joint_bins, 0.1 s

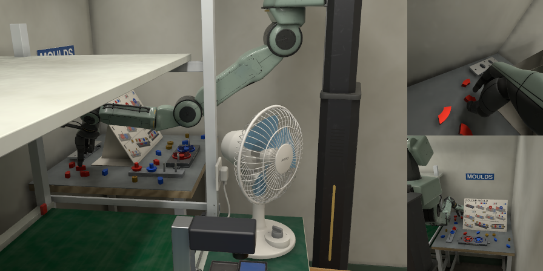R joints -19 48 50 -36 -77 80, 841 151 844, 19 8 -98, 56 -83 4, 16, tips 19 31 149, 21 80 150, 8 53 90, -13 49 80. Torso joints 581. Base. Camera -149 1437 1371, 33 -90 -27, -94 -33 -3

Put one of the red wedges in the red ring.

128 128 127 128 129 129 36 128 128 128 128 128 128 128 128 128 128 128 128 128 128 128 128
